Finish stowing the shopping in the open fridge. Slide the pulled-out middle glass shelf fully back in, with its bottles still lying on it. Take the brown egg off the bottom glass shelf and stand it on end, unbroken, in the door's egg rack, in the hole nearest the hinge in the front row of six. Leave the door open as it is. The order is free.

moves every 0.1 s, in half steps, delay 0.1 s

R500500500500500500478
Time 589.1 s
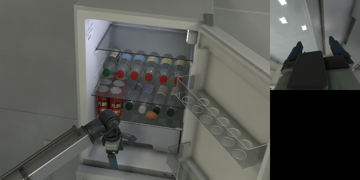C533 R500778548516598510519487597094e471731529

R502498502502502500500
R504494504506508502500
R509486507510516501500
R513476513516524503500
R517468517522530504500
R522462518529538506500
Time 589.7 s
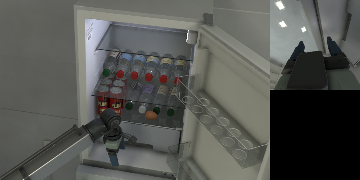C533 R501776550516597516529480594076e472729528

R524456520531542508500
R524452522533544509500
R524452520533542511500
R522450518533540513500
R523448518533540515500
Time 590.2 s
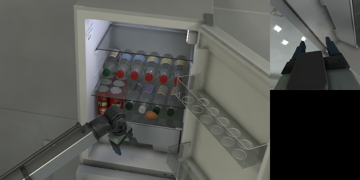C533 R507764555519592535561461569072e477722523

R523446516533540517500
R521444514532540520500
R519442513532538520500
R521440512534536521500
R521440510534536523500
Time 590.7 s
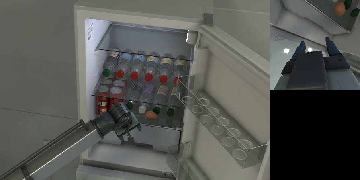C533 R513750559521582554586458530072e481714517

R521438508534536525500
R519436509532534526500
R519434507534532527500
R518434505534530527500
R518442501530528526500
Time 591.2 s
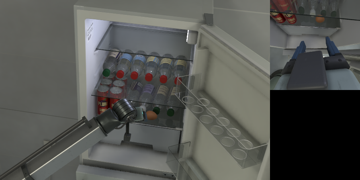C533 R518734561523568569597476491072e485706511

R514448501526522524500
R510460501520516519500
R506472502515512513500
R502484502
R500494500504502502500
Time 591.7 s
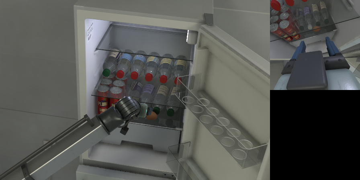C533 R521722561525557578595499470072e487701507

hold
R500502500500500500500
R500500500
R500500506498498500500
R499502518498494500500
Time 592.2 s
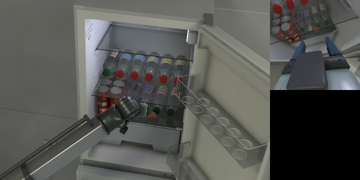C533 R521721561526556579595500469072e487701507

R499504538498488500500
R498506554498482500500
R500506556498482500500
R504504550498488500500
R505502544
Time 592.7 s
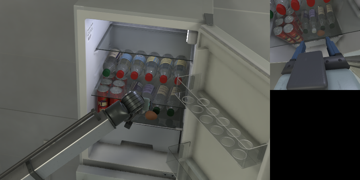C533 R522722572516557580598500481072e492700515

R505502544
R508502556
R509502561
R509502563
R509502563
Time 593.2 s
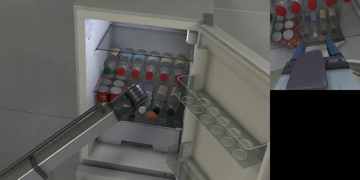C533 R523722583515558580598499482072e495700525

R508502556
R508502546
R504502532
hold
R501502516
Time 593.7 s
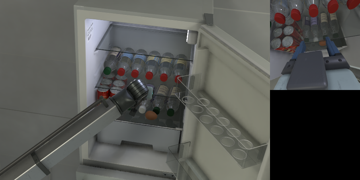C533 R525722591515559580598499482072e497699534

hold
hold
R501502518
R502502524
R504502528
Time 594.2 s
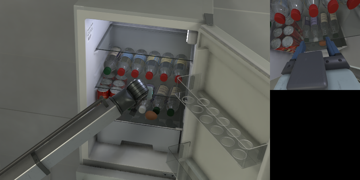C533 R525722591515559580598499482072e497699534

R504502528
R504502526
R504502528
R504502528
R504502528
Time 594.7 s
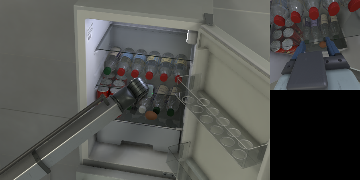C533 R525722594515559580598499482072e498699537

R500502502500500500500
R500502502502500500500
hold
hold
R500500504
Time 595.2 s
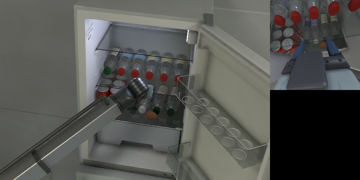C533 R525722594515559580598500482072e498699537

hold
R500500504502500500495
R500502500
R497502492
R499508482
R500516474
R511536481
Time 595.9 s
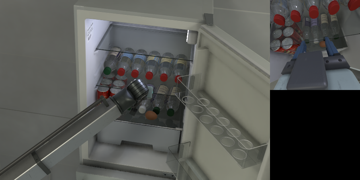C533 R525723592515558580598500482067e497700535

R522556496502498502500
R531572510
R533580515502496500500
R531578516
R531574514502496500500
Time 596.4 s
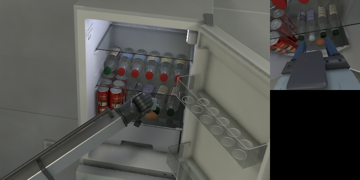C533 R530737592513557581599500484067e503714534

R523558510
R517540507500498500500
R508522505500498500500
R504510502
hold
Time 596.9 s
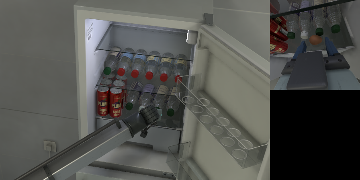C533 R536751594511556582599501486067e509726535

hold
R500500502
R500508506
R501516512498500500500
R501524518
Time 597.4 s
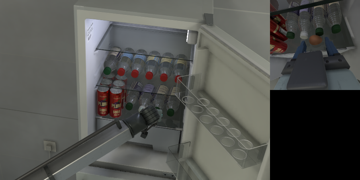C533 R536752595511556582599500487067e509727536

R502528522498500498500
R504528520
R503520518498500500500
R503512512
R501508510
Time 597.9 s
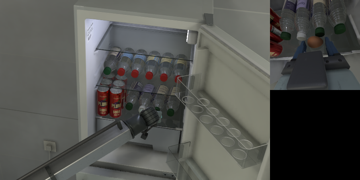C533 R537758600511558581599500487067e510732541

hold
hold
hold
R500500500500500500497
hold
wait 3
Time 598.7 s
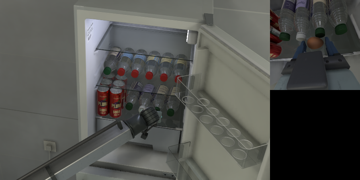C533 R537758601511558581599500487067e510733542

R500500500500500500497
hold
R500500500500500500497
hold
R500500500500500500497
